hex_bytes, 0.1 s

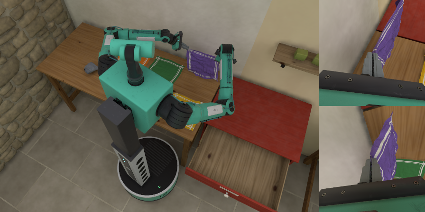R 379 1263 1165, -1 88 48, -52 40 -75, 2. L 160 1267 1280, 77 64 7, -16 29 -94, 2. Base. Camera 2385, -3 85 52, 100 4 0

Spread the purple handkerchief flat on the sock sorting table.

80475584F82C802803F338057568528257E880CFFF800800800
